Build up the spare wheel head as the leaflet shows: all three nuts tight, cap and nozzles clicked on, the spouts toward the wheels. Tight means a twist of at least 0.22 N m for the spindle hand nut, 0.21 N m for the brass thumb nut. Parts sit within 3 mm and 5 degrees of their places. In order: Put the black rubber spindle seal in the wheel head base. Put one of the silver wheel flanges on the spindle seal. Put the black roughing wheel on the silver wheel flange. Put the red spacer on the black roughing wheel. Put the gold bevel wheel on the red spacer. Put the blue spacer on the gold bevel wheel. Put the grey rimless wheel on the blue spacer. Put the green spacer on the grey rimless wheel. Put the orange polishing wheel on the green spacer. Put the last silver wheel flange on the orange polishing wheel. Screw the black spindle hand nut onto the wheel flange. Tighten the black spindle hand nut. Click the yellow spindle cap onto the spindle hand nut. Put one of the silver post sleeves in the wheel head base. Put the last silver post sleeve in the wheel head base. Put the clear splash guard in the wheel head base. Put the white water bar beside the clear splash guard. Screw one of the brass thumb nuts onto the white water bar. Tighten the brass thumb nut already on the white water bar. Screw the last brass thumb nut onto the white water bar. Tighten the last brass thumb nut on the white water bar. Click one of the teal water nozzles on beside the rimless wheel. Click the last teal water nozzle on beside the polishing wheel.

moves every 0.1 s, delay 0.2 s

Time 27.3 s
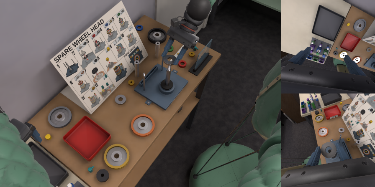C558 R522705419454574451427500568049e613644552 L415682313500600500547500588110e505592229

hold
R501500500
R502502500
R502506500501499500500
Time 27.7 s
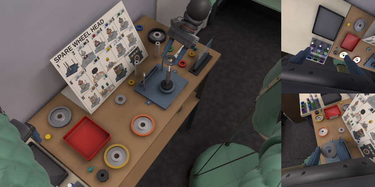C558 R522706419454574451427500568049e613644552 L415682313500600500547500588110e506593229

R502510501e494502498
R501513501500500500500
R501515500
R502517500
